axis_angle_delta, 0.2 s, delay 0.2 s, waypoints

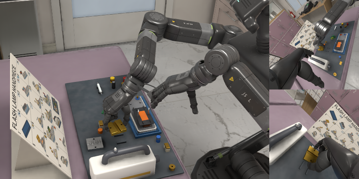R 659 -7 111, 1 0 -100, 99 14 1, 33, tips 15 13 124, 15 79 125, 7 44 66, -10 40 59, -21 40 54. L 521 149 291, 0 0 -100, -77 64 0, 96, tips 15 12 123, 21 -106 124, 4 -106 125, -13 -107 122, -28 -104 102. Camera 922 867 950, -28 -75 -60, -94 33 3

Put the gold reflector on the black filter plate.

right position: -12.1 -7.4 0.5; rotation: 0.00 0.11 -0.99 9.4; gripper: 1.9; thumb: 0.1 1.5 -0.2; index: 0.1 -1.5 -0.2; middle: 0.0 0.1 -0.4; ring: 0.0 0.1 -0.3; little: 0.0 0.1 -0.1
left position: 0.0 0.0 0.0; rotation: 0.41 0.07 0.91 0.4
